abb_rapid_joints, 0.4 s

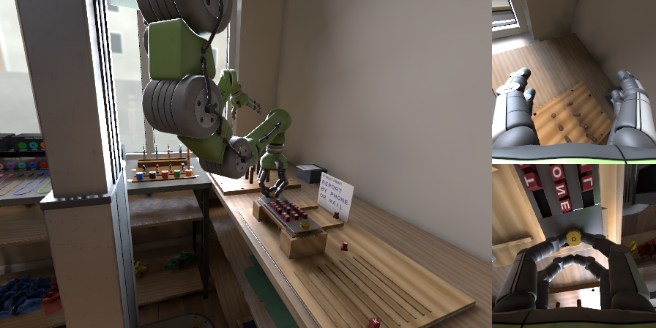R joints -39 -3 40 70 128 138 -2, 412 70 101, 0 0 -100, -98 21 0, 18, tips 18 -17 146, 18 17 146, -18 5 142, -18 -6 142. L joints 42 6 29 106 145 109 -106, 499 572 352, 59 52 -62, 78 -57 26, 126, tips 18 74 147, 18 -74 147, -18 -74 147, -18 74 147. Torso joints 768. Base. Camera 26 -619 425, 36 89 -27, 93 -36 5
T_ROB_R: MoveAbsJ [-38.8,-2.7,40.0,70.4,127.7,137.9,-1.7], vmax, fine, tool0;
T_ROB_R: g_MoveTo 18.1;
T_ROB_R: Set_thumb [17.9,-16.8,145.9];
T_ROB_R: Set_index [18.4,17.3,146.1];
T_ROB_R: Set_middle [-18.4,5.3,141.7];
T_ROB_R: Set_ring [-18.4,-5.7,141.6];
T_ROB_L: MoveAbsJ [42.0,6.0,29.5,106.3,145.3,109.1,-106.2], vmax, fine, tool0;
T_ROB_L: g_MoveTo 126.1;
T_ROB_L: Set_thumb [18.4,74.0,146.6];
T_ROB_L: Set_index [18.4,-74.1,146.5];
T_ROB_L: Set_middle [-18.4,-74.1,146.5];
T_ROB_L: Set_ring [-18.4,74.1,146.5];
Set_torso [768.3];
Set_base [0.0,0.0,0.0];

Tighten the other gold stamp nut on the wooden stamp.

T_ROB_R: MoveAbsJ [-36.8,1.6,31.8,76.2,125.3,140.8,46.7], vmax, fine, tool0;
T_ROB_R: g_MoveTo 3.2;
T_ROB_R: Set_thumb [18.1,0.6,138.3];
T_ROB_R: Set_index [18.4,-8.8,134.0];
T_ROB_R: Set_middle [-18.4,-7.4,135.4];
T_ROB_R: Set_ring [-18.4,7.0,135.3];
